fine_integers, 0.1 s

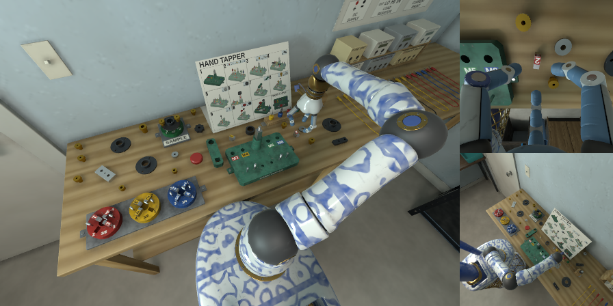R 418 -360 85, 0 1 -100, -49 -87 -1, 49, tips 0 -33 147, 28 16 146, -29 16 147. Base. Head -22 55. Camera 7 124 675, 53 -21 -82, -37 -93 0
41751,-35996,8510,-30309,8007,-25,4918,0,-3252,14680,2828,1603,14647,-2852,1609,14666,0,0,0,-3823,9595

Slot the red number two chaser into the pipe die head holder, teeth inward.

41703,-35888,7287,-29680,10392,-151,4898,0,-3235,14600,2760,1668,14639,-2841,1667,14587,-2,-7,0,-3823,9595
